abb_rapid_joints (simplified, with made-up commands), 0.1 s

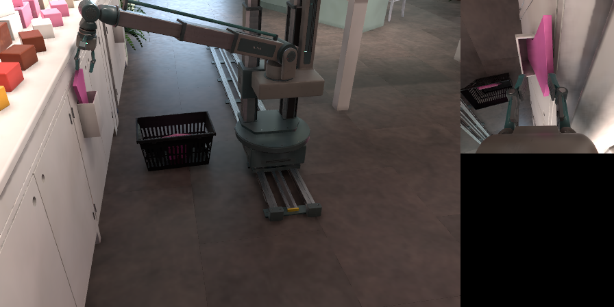R joints 71 108 241 253 -5 -94 -71, 345 -914 793, 0 -26 -97, -1 -97 26, 40. Torso joints 223. Base. Camera 1979 -591 1383, -83 14 -54, 17 99 0
MoveAbsJ [70.9,108.3,240.5,253.1,-5.0,-94.3,-71.5], v10, fine, tool0;
g_MoveTo 40.2;
Set_torso [223.4];
Set_base [0.0,0.0,0.0];

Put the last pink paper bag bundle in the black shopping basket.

MoveAbsJ [70.9,107.8,238.7,251.3,-5.1,-93.9,-71.4], v80, fine, tool0;
Set_base [-0.2,0.0,0.0];
